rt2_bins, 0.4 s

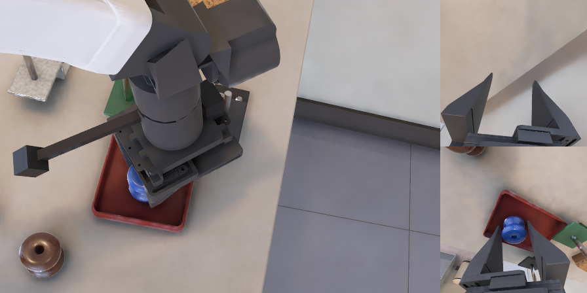R 319 -315 825, 10 -1 -100, -2 100 -1, 50. L 393 296 910, 2 2 -100, 7 100 2, 75. Camera 225 -558 1401, 29 37 -88, 87 -49 8

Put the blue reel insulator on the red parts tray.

0 127 129 128 129 129 128 47 128 128 128 128 128 128 0
